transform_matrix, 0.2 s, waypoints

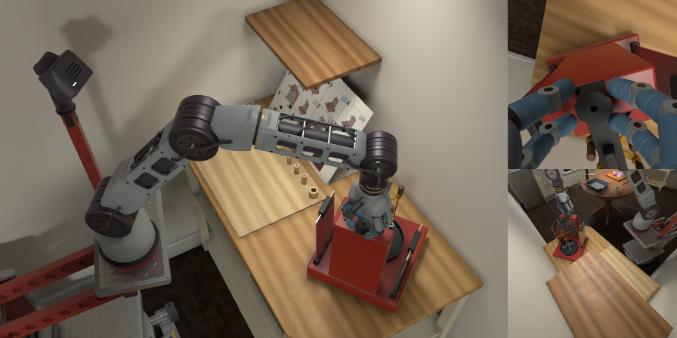R 891 -231 335, -1 1 -100, -58 81 1, 29, tips 19 -23 147, 18 23 146, -18 23 146, -18 -23 146. Base. Camera 535 -900 1421, 9 64 -77, 98 -20 -5
matrix: -0.815 -0.580 -0.005 0.891 -0.580 0.815 0.007 -0.231 0.001 0.009 -1.000 0.335; gripper: 0.029; thumb: 0.019 -0.023 0.147; index: 0.018 0.023 0.146; middle: -0.018 0.023 0.146; ring: -0.018 -0.023 0.146
base: 0.000 0.000 0.000

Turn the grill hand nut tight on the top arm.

matrix: -0.816 -0.578 -0.005 0.890 -0.578 0.816 0.007 -0.230 0.001 0.008 -1.000 0.336; gripper: 0.016; thumb: 0.018 -0.015 0.147; index: 0.018 0.015 0.146; middle: -0.018 0.015 0.146; ring: -0.018 -0.015 0.146
